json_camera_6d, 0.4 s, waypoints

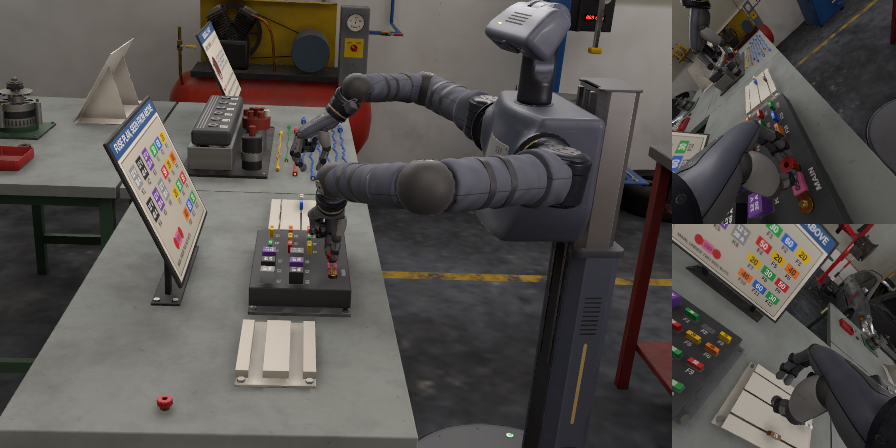R -62 -145 2018, -5 94 35, -100 -3 -5, 23, tips 14 28 124, 24 66 125, 6 65 125, -10 40 66, -22 39 60. L -7 61 1754, -5 94 35, 8 35 -93, 16, tips 17 -30 124, 24 -61 125, 5 -61 125, -10 -42 56, -22 -42 51. Base. Camera 1554, 5 -94 -35
{"right": {"position": [-0.062, -0.145, 2.018], "rotation": [0.037, 0.348, -0.937, -0.998, -0.030, -0.051], "gripper": 0.023, "thumb": [0.014, 0.028, 0.124], "index": [0.024, 0.066, 0.125], "middle": [0.006, 0.065, 0.125], "ring": [-0.010, 0.040, 0.066], "little": [-0.022, 0.039, 0.060]}, "left": {"position": [-0.007, 0.061, 1.754], "rotation": [0.995, 0.019, 0.093, 0.081, 0.349, -0.934], "gripper": 0.016, "thumb": [0.017, -0.030, 0.124], "index": [0.024, -0.061, 0.125], "middle": [0.005, -0.061, 0.125], "ring": [-0.010, -0.042, 0.056], "little": [-0.022, -0.042, 0.051]}, "base": [0.000, 0.000, 0.000]}

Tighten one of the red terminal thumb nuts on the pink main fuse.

{"right": {"position": [-0.063, -0.145, 2.019], "rotation": [0.037, 0.348, -0.937, -0.998, -0.029, -0.050], "gripper": 0.023, "thumb": [0.015, 0.028, 0.124], "index": [0.024, 0.065, 0.125], "middle": [0.006, 0.065, 0.125], "ring": [-0.010, 0.041, 0.066], "little": [-0.022, 0.039, 0.058]}, "left": {"position": [-0.008, 0.061, 1.754], "rotation": [0.999, 0.041, 0.025, 0.009, 0.348, -0.938], "gripper": 0.023, "thumb": [0.017, -0.026, 0.125], "index": [0.024, -0.064, 0.126], "middle": [0.005, -0.065, 0.125], "ring": [-0.010, -0.042, 0.056], "little": [-0.021, -0.041, 0.052]}, "base": [0.000, 0.000, 0.000]}
